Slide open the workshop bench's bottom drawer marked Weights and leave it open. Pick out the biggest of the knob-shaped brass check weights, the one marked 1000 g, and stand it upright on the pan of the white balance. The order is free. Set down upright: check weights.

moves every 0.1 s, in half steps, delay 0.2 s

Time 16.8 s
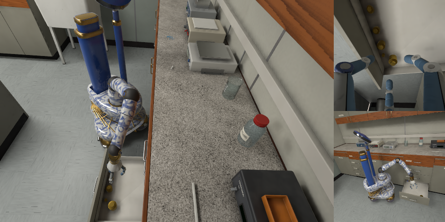C549 R435800359488596476572492431076t500454646i540523647m460523647e464691436

R507522438480530505500e534578498
R508522439480528505500
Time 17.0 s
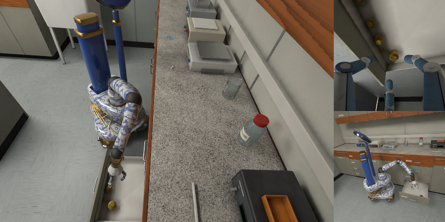C549 R436802353483594470564487424076t500454646i540523647m460523647e467697435

R509520446482526504500
R507516453484522503500
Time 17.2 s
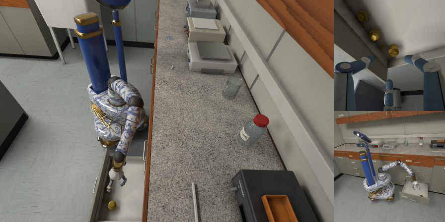C549 R437805346478592466556483419076t500454646i540523647m460523647e470706434

R505512467488516503500
R504508479490510502500
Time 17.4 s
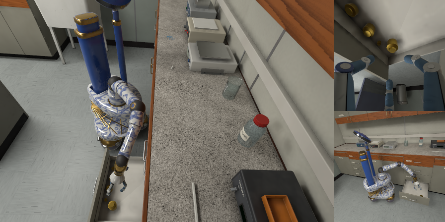C549 R438807340474589463549479415076t500454646i540523647m460523647e471714434

R501504488
R500502496498502501500
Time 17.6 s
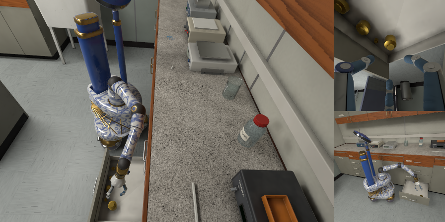C549 R438808337471587461544476413076t500454646i540523647m460523647e472717434

hold
R500498500
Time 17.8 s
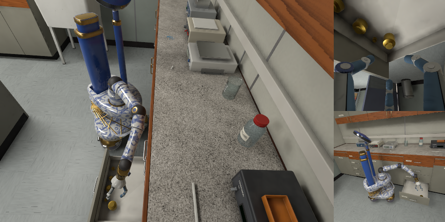C549 R438808336470587460543475413076t500454646i540523647m460523647e472718434

hold
hold
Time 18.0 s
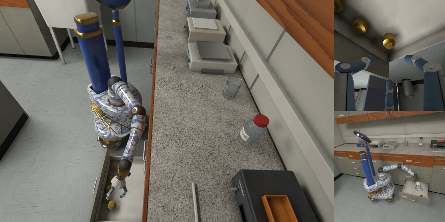C549 R438808336470587460543475413076t500454646i540523647m460523647e472718434

R500504500
R500516500e501518502
R500532500e501534502
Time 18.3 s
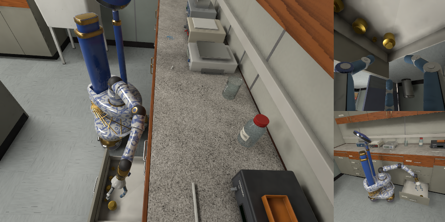C549 R438808336470587460543475413076t500454646i540523647m460523647e472719434

R500546500e501546502
R500552500e498550501
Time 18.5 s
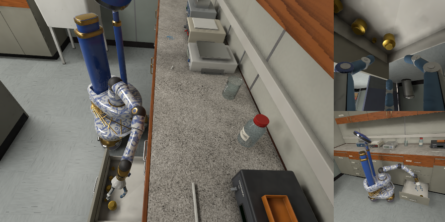C549 R438812336470587460543475413076t500454646i540523647m460523647e472722434

R500556500e498550501
R500550500e498548501
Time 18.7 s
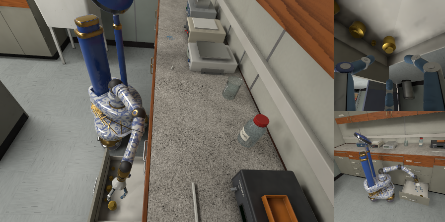C549 R438818336470587460543475413076t500454646i540523647m460523647e472728434

R498542501e501544502
R498530501e503536503
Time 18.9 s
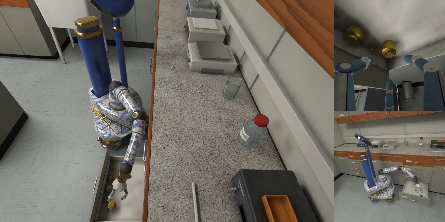C549 R438823336470587460543475413076t500454646i540523647m460523647e471733434

hold
hold
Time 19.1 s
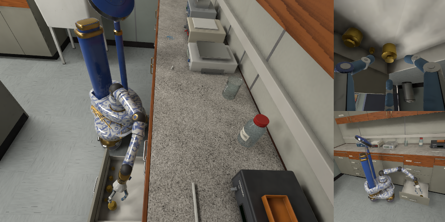C549 R438827336470587460543475413076t500454646i540523647m460523647e472737434

hold
hold
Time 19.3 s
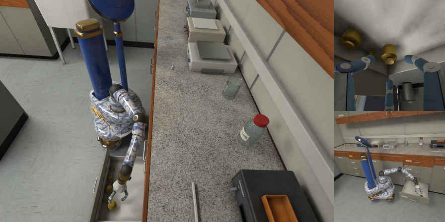C549 R438827336470587460543475413076t500454646i540523647m460523647e472737434

hold
R496516491
R490530483
